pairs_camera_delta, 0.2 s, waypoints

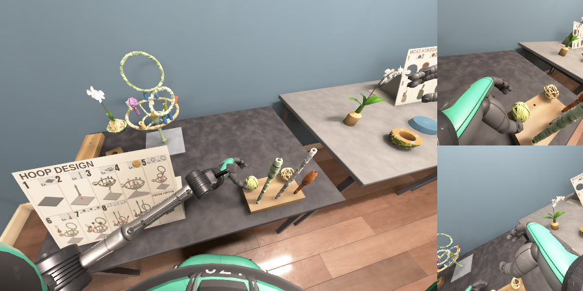R 397 -111 299, -78 11 62, 38 -70 61, 53, tips 15 13 124, 24 81 125, 7 81 125, -10 40 66, -21 39 59. L 95 113 588, 71 48 52, -2 75 -66, 74, tips 15 -2 124, 24 -92 125, 6 -92 125, -10 -40 66, -21 -39 60. Base. Head 3 45. Camera 638, 0 -66 -75

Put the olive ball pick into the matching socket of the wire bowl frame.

R: position x=+0 y=+0 z=+0 grip=+1 thumb thumb_x=+0 thumb_y=+0 thumb_z=+0 index index_x=+0 index_y=+0 index_z=+0 middle middle_x=+0 middle_y=+0 middle_z=+0 ring ring_x=+0 ring_y=+0 ring_z=+0 little little_x=+0 little_y=+0 little_z=+0 | L: position x=+9 y=+12 z=+7 rotation rx=+0.1 ry=-0.1 rz=+0.0 grip=-8 thumb thumb_x=+0 thumb_y=-5 thumb_z=+0 index index_x=+0 index_y=+4 index_z=+0 middle middle_x=+0 middle_y=+3 middle_z=+0 ring ring_x=+0 ring_y=+0 ring_z=+0 little little_x=+0 little_y=+0 little_z=+0 | head pan=+0.0 tilt=-0.1
